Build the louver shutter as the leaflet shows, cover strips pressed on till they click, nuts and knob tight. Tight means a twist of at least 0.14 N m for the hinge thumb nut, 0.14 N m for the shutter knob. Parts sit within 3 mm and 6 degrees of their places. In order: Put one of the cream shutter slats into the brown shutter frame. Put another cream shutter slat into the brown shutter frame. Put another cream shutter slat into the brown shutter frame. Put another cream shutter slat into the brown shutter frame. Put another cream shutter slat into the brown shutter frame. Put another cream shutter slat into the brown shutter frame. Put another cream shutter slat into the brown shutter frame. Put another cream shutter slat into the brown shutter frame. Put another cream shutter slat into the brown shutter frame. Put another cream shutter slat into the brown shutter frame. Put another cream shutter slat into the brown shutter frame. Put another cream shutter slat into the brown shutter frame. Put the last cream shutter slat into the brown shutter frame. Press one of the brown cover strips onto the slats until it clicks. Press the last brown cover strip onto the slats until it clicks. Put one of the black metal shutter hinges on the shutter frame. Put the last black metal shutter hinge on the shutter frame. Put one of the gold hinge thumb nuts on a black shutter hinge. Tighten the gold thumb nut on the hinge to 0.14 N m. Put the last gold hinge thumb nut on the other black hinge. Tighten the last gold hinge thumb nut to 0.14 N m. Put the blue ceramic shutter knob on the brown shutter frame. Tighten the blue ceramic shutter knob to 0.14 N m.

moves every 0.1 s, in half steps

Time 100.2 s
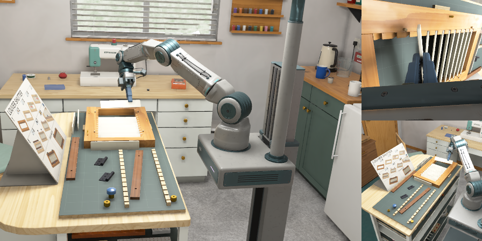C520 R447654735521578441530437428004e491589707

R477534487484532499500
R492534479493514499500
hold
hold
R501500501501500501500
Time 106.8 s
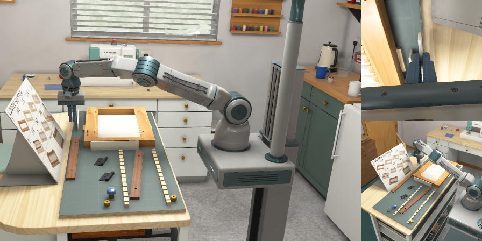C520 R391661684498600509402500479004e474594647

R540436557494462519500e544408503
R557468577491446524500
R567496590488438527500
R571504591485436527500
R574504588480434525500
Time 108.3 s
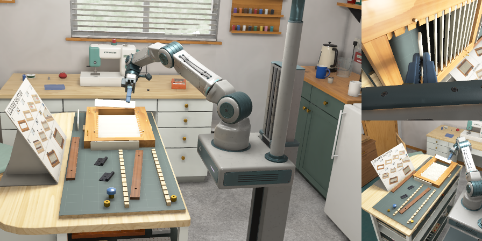C520 R444658741499571430512430429004e495592714

R507518487
hold
hold
R500500500
R501502499
R503506494
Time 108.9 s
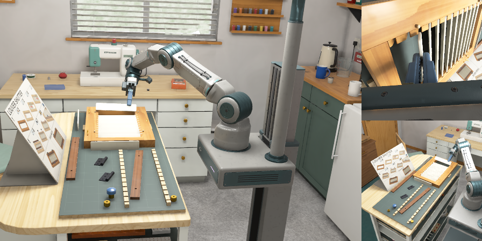C520 R445661740500571429514430430004e495592714

R504510490
R502510489
R504510490
R505508491
R505510491
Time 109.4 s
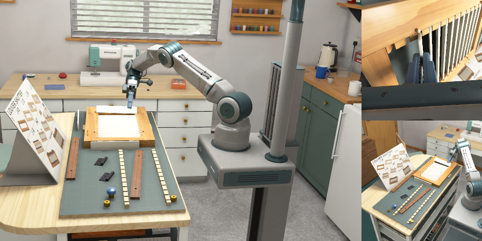C520 R446663737500571429514430430004e494590712

R504512490500498497500
R504516484501496496500
R503520479500494494500e484506482
R503520479501496496500
R504520481501496496500
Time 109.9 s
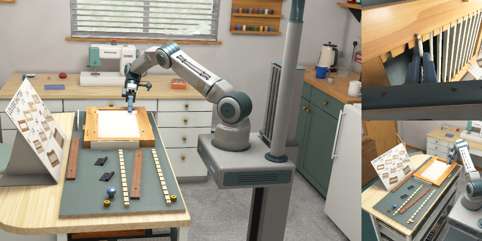C520 R447667734504571429514430430004e492591709

R504512487
hold
hold
hold
R500500500500500500510
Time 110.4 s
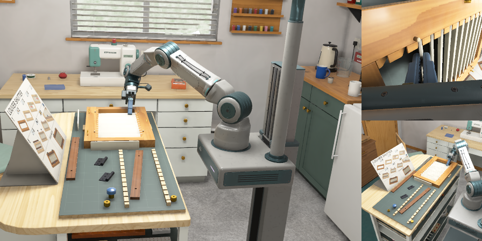C520 R447669731506571430514430430004e491590708

R500500500500500500509
hold
hold
R498486511
R493464531
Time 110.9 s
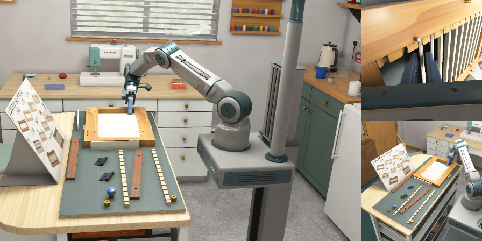C520 R447669731506571430514430430013e491591709

R481444529504510501500
R466432504510526504500
R449442472520544505500
R435470456528558505500
R426496450534566502500
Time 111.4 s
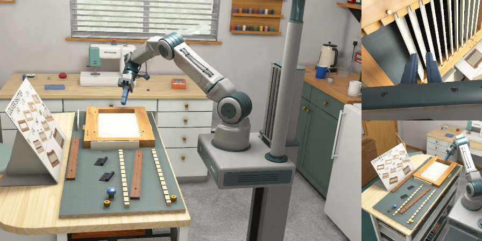C520 R439656732489578438499437422013e495577701

R425502449535568500500
R429502450535570497500e503442380
R433500451535570495500
R433502451534568487500
R436502451532568483500
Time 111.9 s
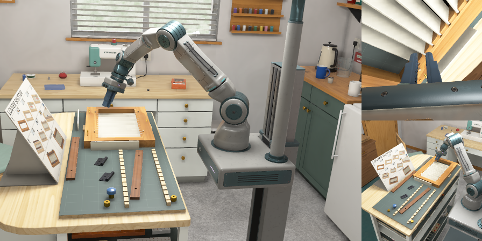C520 R420656719465591479448463423013e494564671

R436502451532570480500
R439500448529570478500
R434502441525566476500e439594389
R428508433522560477500e435616420
R431518433515546481500e445610457
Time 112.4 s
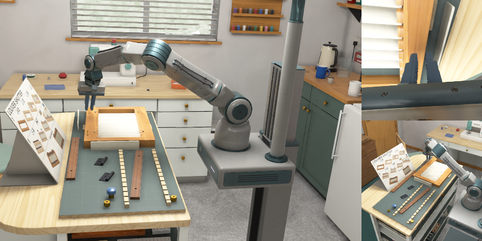C520 R402657704487597521406495466013e481582643

R446522444508526488500
R466518466
R485510486500502500500
hold
hold
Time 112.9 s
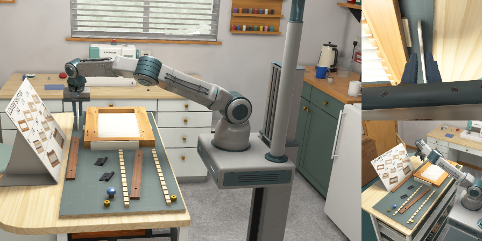C520 R394660695494596526403501477013e475594641

hold
R497518506
R498536511500502500500
R499546513
R499538507
